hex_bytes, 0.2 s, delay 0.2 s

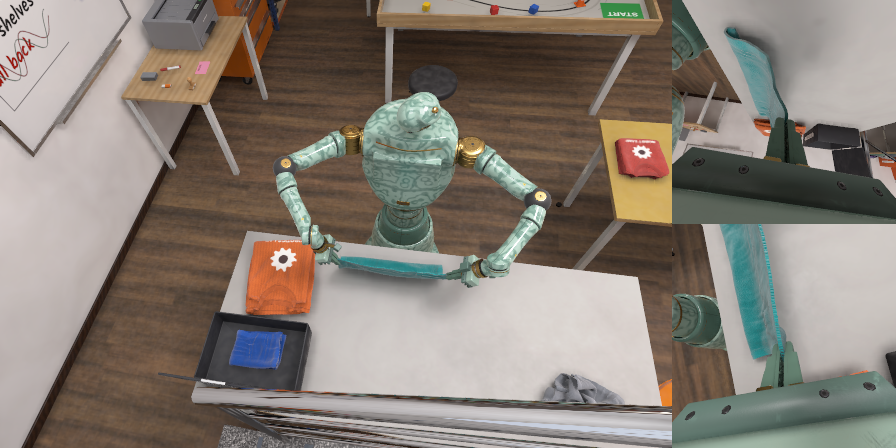R -136 1570 804, 41 91 -8, -19 0 -98, 3. L 305 1571 720, -70 70 14, -25 -5 -97, 2. Base. Camera 1766, -8 85 53, 100 9 0

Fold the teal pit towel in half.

7CB8BF875800800800FFF86C8B9853806811803FF3800800800
